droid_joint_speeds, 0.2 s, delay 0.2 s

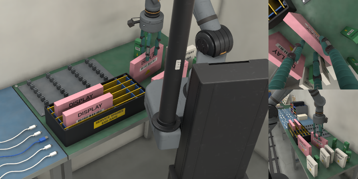R joints 23 -46 38 109 -11 38 65, 534 80 130, 0 -1 -100, 78 63 -1, 52. Torso joints 826. Base. Camera -936 491 1187, 75 -18 -64, -19 -98 6

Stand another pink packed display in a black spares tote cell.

[0.00, 0.00, 0.00, -0.01, 0.00, 0.01, 0.00, 0.78, 0.000, 0.000, 0.000, 0.00]
